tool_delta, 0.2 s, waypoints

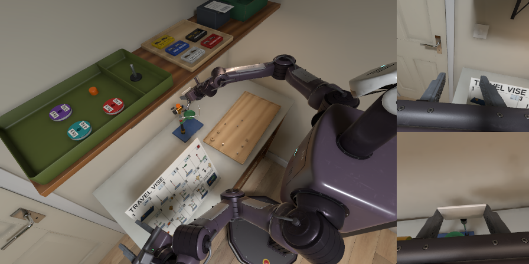R -101 743 800, -59 62 51, 66 1 75, 69. L -221 611 72, -81 35 47, 50 1 87, 60. Base. Camera 988, -4 81 58, 100 5 0

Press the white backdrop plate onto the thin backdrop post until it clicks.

R498501502500500500490 L500500500500500500500 B500500500
